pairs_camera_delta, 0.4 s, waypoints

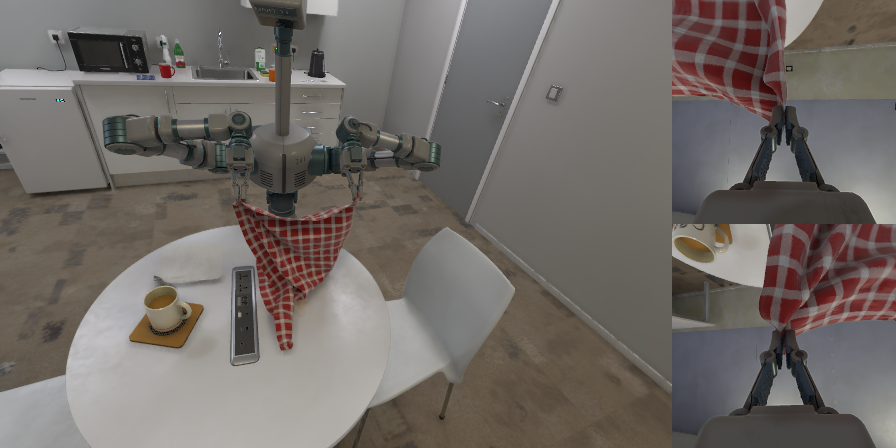R -260 -76 872, 9 95 -29, 98 -3 21, 2. L 62 -84 933, 10 95 -29, 98 -4 20, 3. Base. Camera 1562, 10 -81 -57

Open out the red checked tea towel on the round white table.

R: position x=-36 y=-147 z=+0 rotation rx=-16.5 ry=+0.5 rz=-3.2 grip=+2 | L: position x=-17 y=-147 z=+4 rotation rx=-16.5 ry=+0.5 rz=-3.4 grip=+3 | base forward=+0 left=+0 turn_left=+0.0
